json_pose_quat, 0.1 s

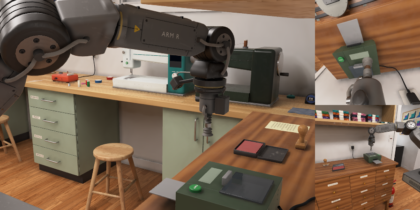R 454 384 155, 0 0 -100, -1 100 0, 40. Base. Camera 711 -262 393, -50 83 -24, 86 51 0
{"arm": {"position": [0.454, 0.384, 0.155], "rotation": [0.001, -0.004, 1.000, 0.000], "gripper": 0.040}, "base": [0.000, 0.000, 0.000]}

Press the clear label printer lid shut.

{"done": true}
